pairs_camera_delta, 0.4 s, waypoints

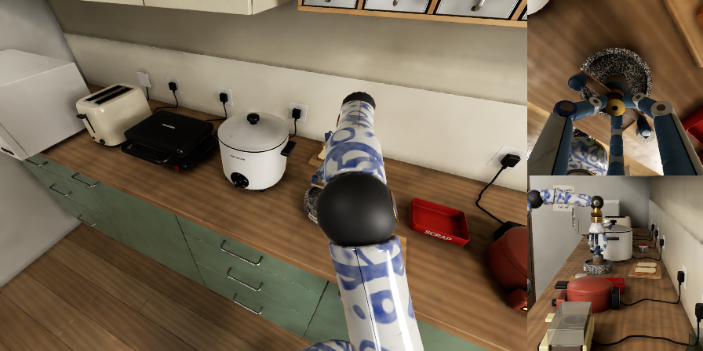R 216 27 709, 0 72 69, 97 17 -18, 22, tips 0 -20 146, 17 10 146, -13 10 145. Base. Camera 629, 0 -73 -69

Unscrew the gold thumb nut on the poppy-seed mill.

position x=+0 y=-2 z=+1 rotation rx=-0.1 ry=-27.7 rz=-26.2 grip=-15 thumb thumb_x=+0 thumb_y=+11 thumb_z=-5 index index_x=-10 index_y=-14 index_z=-7 middle middle_x=+7 middle_y=-7 middle_z=-4 | base forward=+1 left=+0 turn_left=+0.0
